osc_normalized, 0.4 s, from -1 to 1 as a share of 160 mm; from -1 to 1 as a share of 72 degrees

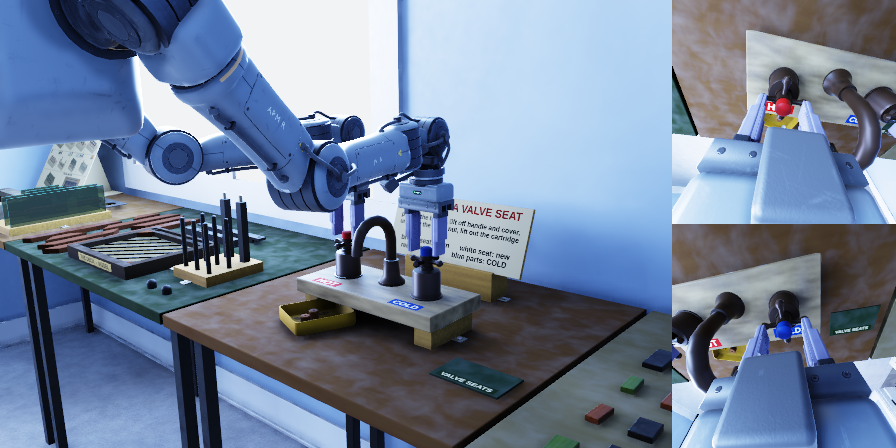R 642 -115 169, 0 0 -100, 1 -100 0, 48. L 641 94 168, 0 0 -100, 0 -100 0, 48. Base. Camera -298 -852 496, 67 70 -23, 72 -70 -4

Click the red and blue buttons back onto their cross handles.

[-0.103, -0.025, 0.190, 0.030, -0.146, 0.000, -0.28, -0.111, 0.023, 0.195, -0.037, -0.139, 0.000, -0.28, 0.000, 0.000, 0.000]
